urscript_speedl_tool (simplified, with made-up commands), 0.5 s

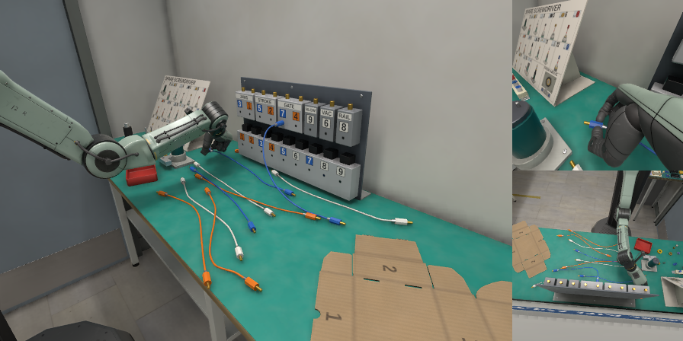R -206 413 1112, -46 85 25, 47 0 88, 1, tips 22 40 128, 25 69 130, 8 52 79, -14 50 71. Base. Camera 1194, -2 41 91, 100 5 0

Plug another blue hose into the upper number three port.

speedl(in_tool([0.105, -0.019, -0.067, -0.42, -0.07, 0.60]), a=5)
rq_move(255)
set_thumb([0.001, 0.008, -0.002])
set_index([0.001, -0.008, -0.003])
set_middle([0.000, 0.004, -0.005])
set_ring([0.000, 0.003, -0.006])
set_base([0.000, 0.000, 0.000])
